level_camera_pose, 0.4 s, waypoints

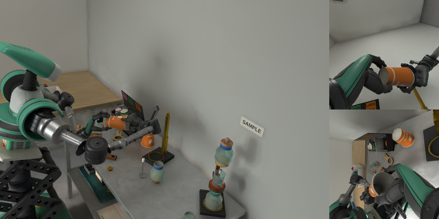R -134 817 1415, -95 2 30, 23 71 66, 75, tips 15 3 125, 24 93 126, 7 92 125, -9 41 61, -21 40 55. L -231 832 1431, 98 -14 15, 14 99 -4, 56, tips 15 -10 125, 23 -80 125, 6 -81 126, -10 -41 64, -21 -39 58. Base. Camera 1795, 4 45 89, 100 -10 0
R467704604405502530523571566075t500500500i500500500m500500500r500500500l500500500 L442708608598486515514599496056t500500500i500500500m500500500r500500500l500500500 B500500500

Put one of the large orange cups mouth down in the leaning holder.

R467704604405502530523571566088t500492500i500508500m500508500r500500501l500500501 L442708608598486515514599496040t500497500i500502500m500502500r500500499l500500499
